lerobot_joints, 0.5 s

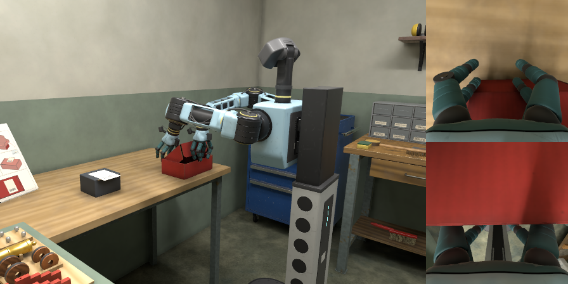R joints 103 14 -104 91 -79 78 -15, 453 7 90, 3 0 -100, 0 -100 0, 38, tips 19 -27 131, 19 27 132, -19 27 131, -19 -27 131. L joints 100 14 -112 69 -93 62 -32, 634 66 72, 38 -1 -93, 0 -100 1, 60, tips 19 38 131, 19 -38 131, -19 -38 131, -19 38 132. Torso joints 622. Base. Camera -490 1178 508, 58 -78 -22, -80 -60 2
{"right_j1.pos": 103.1, "right_j2.pos": 13.7, "right_j3.pos": -104.3, "right_j4.pos": 91.3, "right_j5.pos": -79.3, "right_j6.pos": 78.3, "right_j7.pos": -15.0, "right_grip.pos": 34, "right_thumb_x.pos": 19.0, "right_thumb_y.pos": -27.3, "right_thumb_z.pos": 131.1, "right_index_x.pos": 18.6, "right_index_y.pos": 27.4, "right_index_z.pos": 131.5, "right_middle_x.pos": -18.6, "right_middle_y.pos": 27.1, "right_middle_z.pos": 131.0, "right_ring_x.pos": -18.6, "right_ring_y.pos": -26.9, "right_ring_z.pos": 130.8, "left_j1.pos": 99.9, "left_j2.pos": 14.5, "left_j3.pos": -112.1, "left_j4.pos": 69.2, "left_j5.pos": -92.7, "left_j6.pos": 62.2, "left_j7.pos": -32.2, "left_grip.pos": 53, "left_thumb_x.pos": 18.6, "left_thumb_y.pos": 38.3, "left_thumb_z.pos": 131.5, "left_index_x.pos": 18.6, "left_index_y.pos": -37.7, "left_index_z.pos": 130.8, "left_middle_x.pos": -18.6, "left_middle_y.pos": -38.1, "left_middle_z.pos": 130.8, "left_ring_x.pos": -18.6, "left_ring_y.pos": 37.9, "left_ring_z.pos": 131.6, "t1.pos": 621.9, "forward.pos": 0.0, "left.pos": 0.0, "turn_left.pos": 0.0}

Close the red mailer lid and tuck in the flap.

{"right_j1.pos": 101.9, "right_j2.pos": 14.0, "right_j3.pos": -107.3, "right_j4.pos": 94.5, "right_j5.pos": -85.7, "right_j6.pos": 73.6, "right_j7.pos": -11.9, "right_grip.pos": 34, "right_thumb_x.pos": 18.5, "right_thumb_y.pos": -28.0, "right_thumb_z.pos": 131.1, "right_index_x.pos": 18.6, "right_index_y.pos": 26.8, "right_index_z.pos": 130.5, "right_middle_x.pos": -18.6, "right_middle_y.pos": 27.5, "right_middle_z.pos": 131.1, "right_ring_x.pos": -18.6, "right_ring_y.pos": -26.3, "right_ring_z.pos": 130.5, "left_j1.pos": 98.3, "left_j2.pos": 11.4, "left_j3.pos": -110.4, "left_j4.pos": 61.2, "left_j5.pos": -88.5, "left_j6.pos": 65.6, "left_j7.pos": -38.3, "left_grip.pos": 20, "left_thumb_x.pos": 18.6, "left_thumb_y.pos": 18.4, "left_thumb_z.pos": 130.9, "left_index_x.pos": 18.6, "left_index_y.pos": -21.2, "left_index_z.pos": 131.0, "left_middle_x.pos": -18.6, "left_middle_y.pos": -18.8, "left_middle_z.pos": 131.0, "left_ring_x.pos": -18.6, "left_ring_y.pos": 19.3, "left_ring_z.pos": 131.2, "t1.pos": 621.8, "forward.pos": 0.1, "left.pos": 0.1, "turn_left.pos": 0.0}
